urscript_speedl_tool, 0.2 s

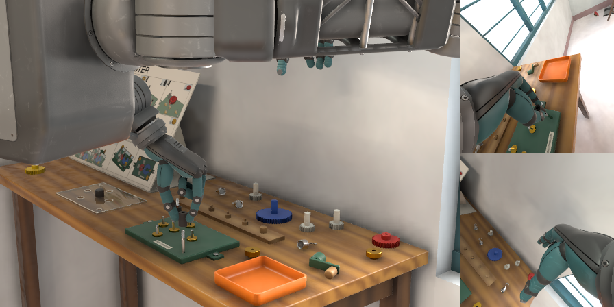R 118 144 1198, 0 100 0, 56 0 83, 96, tips 15 -12 123, 21 106 124, 4 106 125, -13 107 122. L -84 394 1134, 0 100 0, -98 0 19, 3, tips 16 -33 124, 17 -58 125, 7 -45 63, -10 -43 56. Base. Camera 1278, 0 24 97, 100 1 0

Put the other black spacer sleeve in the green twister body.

speedl(in_tool([0.000, 0.000, 0.000, 0.00, 0.00, 0.00]), a=5) # right
rq_move(0) # right
set_thumb([0.000, 0.000, 0.000]) # right
set_index([0.000, 0.000, 0.000]) # right
set_middle([0.000, 0.000, 0.000]) # right
set_ring([0.000, 0.000, 0.000]) # right
speedl(in_tool([0.000, 0.000, 0.000, 0.00, 0.00, 0.00]), a=5) # left
rq_move(255) # left
set_thumb([0.000, 0.000, 0.000]) # left
set_index([0.000, 0.000, 0.000]) # left
set_middle([0.000, 0.000, 0.000]) # left
set_ring([0.000, 0.000, 0.000]) # left
set_base([0.000, 0.000, 0.00])
